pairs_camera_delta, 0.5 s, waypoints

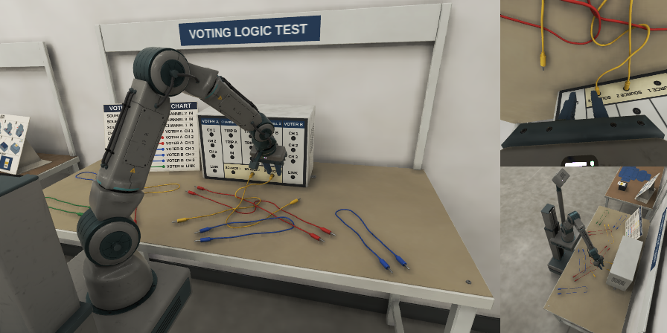R 85 16 1108, 25 60 76, -90 -14 41, 27. Base. Camera 544, -4 -92 -39

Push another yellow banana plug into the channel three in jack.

position x=+60 y=+41 z=-53 rotation rx=+0.5 ry=+22.0 rz=+9.7 | base forward=+0 left=+0 turn_left=+0.0
